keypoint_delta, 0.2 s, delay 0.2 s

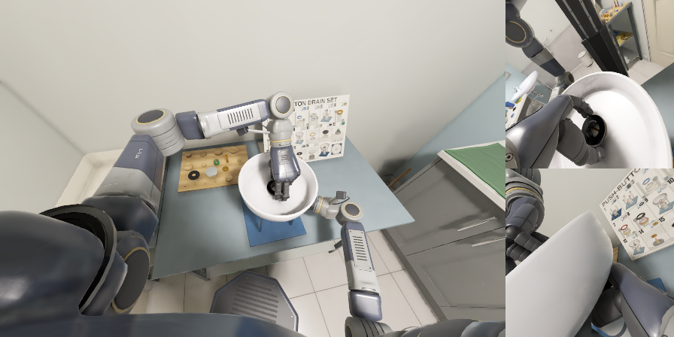R 79 526 286, -97 14 -20, -21 0 98, 13, tips 15 28 124, 15 67 125, 7 46 63, -10 43 56, -22 42 51. L 73 453 287, 0 100 0, -20 0 98, 63, tips 14 -8 124, 24 -85 125, 7 -86 125, -10 -43 57, -22 -42 51. Base. Head 13 52. Camera 664, 0 79 62, 100 0 0

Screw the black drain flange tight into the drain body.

R499500500498501513503501488t504536484i506464483m500499501r500500500l500500500 L498504501441500470560500530t500504500i500498500m499496501r500503508l501503507 B500500500
